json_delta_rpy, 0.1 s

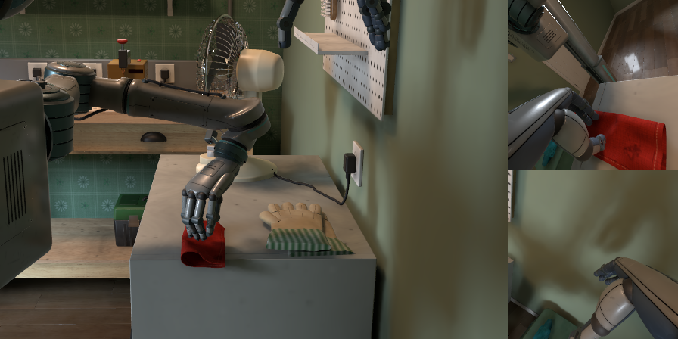R 505 145 425, 0 0 -100, 97 25 0, 93, tips 15 -10 122, 21 103 119, 4 105 123, -13 105 119, -28 101 98. L 246 464 38, 1 2 -100, 49 87 2, 27, tips 15 -27 122, 21 -69 123, 4 -69 123, -13 -70 119, -27 -70 108. Camera 592 -723 501, -20 94 -27, 98 21 2

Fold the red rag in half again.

{"left": {"position": {"x": 1.4, "y": -1.5, "z": -0.1}, "rotation": {"roll": 0.1, "pitch": 0.1, "yaw": 4.3}}}
